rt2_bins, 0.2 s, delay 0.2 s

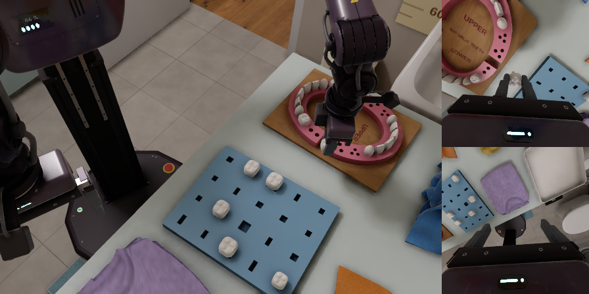R 488 -133 332, 1 1 -100, 0 -100 -1, 110. L 455 399 110, 0 0 -100, 82 -58 0, 26. Base. Camera 788 -42 831, -50 27 -82, 49 87 -1

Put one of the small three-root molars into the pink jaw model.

0 128 128 128 128 128 128 0 120 169 127 128 128 83 255 128 128 128
